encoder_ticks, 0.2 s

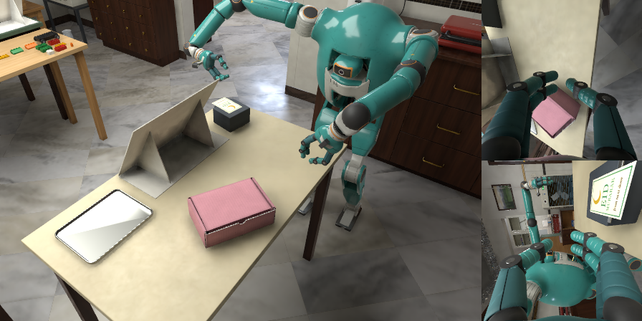R joints 90 101 -121 71 22 98 -136, 392 -452 182, 18 97 -14, -3 -14 -99, 27, tips 0 -23 145, 12 22 146, -12 22 147. L joints 113 37 -94 29 139 -82 -84, 677 108 168, -6 -49 -87, 9 86 -50, 11, tips 0 15 146, 12 -14 147, -12 -13 147. Torso joints 415. Base. Camera 1529 446 897, -62 -44 -64, -58 81 1
3075,3195,672,2855,2293,3168,505,27,0,-23,145,12,22,146,-12,22,147,3339,2468,982,2379,3627,1111,1093,11,0,15,146,12,-14,147,-12,-13,147,415,0,0,2048

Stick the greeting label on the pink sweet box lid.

3077,3200,672,2863,2290,3164,505,28,0,-23,145,12,22,147,-12,22,147,3340,2477,982,2393,3627,1117,1096,12,0,15,146,12,-14,147,-12,-13,147,415,13,-17,2049
